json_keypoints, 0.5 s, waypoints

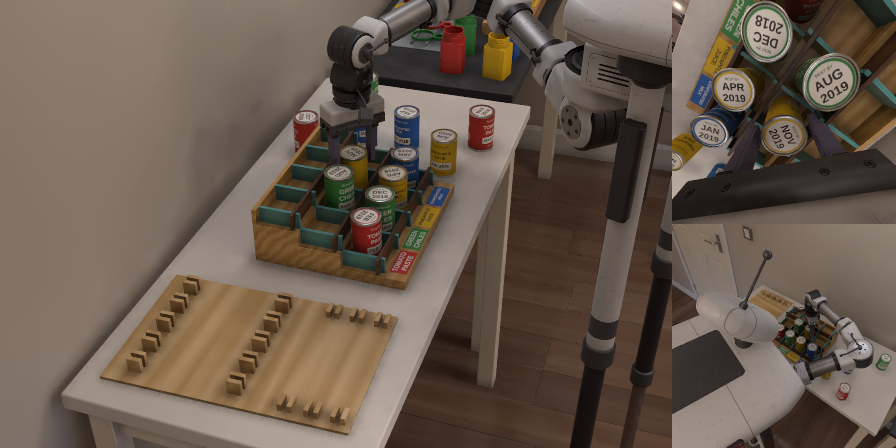R 617 208 124, 0 0 -100, 40 92 0, 64. Base. Camera -316 1442 1056, 51 -64 -57, -80 -60 -3
{"arm": {"points": [616.4, 208.0, 243.8, 599.8, 169.9, 123.7, 633.5, 246.7, 123.9]}, "base": [0.0, 0.0, 0.000]}

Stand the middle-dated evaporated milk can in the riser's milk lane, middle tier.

{"arm": {"points": [617.3, 202.1, 285.8, 601.1, 164.0, 165.7, 634.1, 241.1, 166.0]}, "base": [-0.1, 0.2, 0.000]}
